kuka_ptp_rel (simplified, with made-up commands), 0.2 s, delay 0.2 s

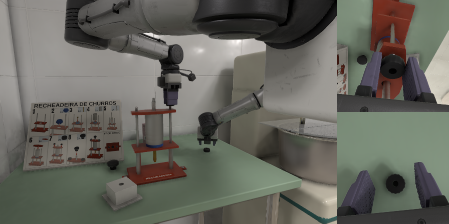R joints 71 7 -109 56 -145 65 106, 694 -105 868, 61 -35 -71, -49 -87 0, 57. L joints 96 33 -100 96 94 -84 153, 548 143 1099, 0 2 -100, -100 -1 0, 32. Torso joints 423. Base. Camera -161 387 1174, 94 -31 -15, -32 -95 -1

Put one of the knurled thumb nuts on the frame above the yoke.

L: PTP_REL {A1 -0.40, A2 -0.01, A3 -0.12, A4 -0.01, A5 -0.36, A6 0.31, A7 0.04}
L: GRIP(23.1)
